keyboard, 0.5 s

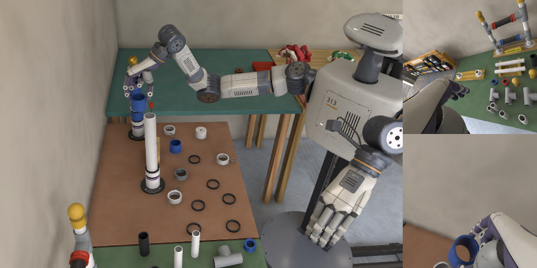R -180 622 1009, -2 97 -26, -100 -1 2, 30, tips 15 16 125, 15 77 126, 6 45 62, -10 42 56, -22 41 51. L 303 599 495, 0 100 0, 73 0 68, 96, tips 15 12 123, 21 -106 124, 4 -106 125, -13 -107 122, -28 -104 102. Camera 1015, 3 61 80, 100 -5 0

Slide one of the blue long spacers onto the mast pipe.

R> d29 f6 s18 i1 q3 x15
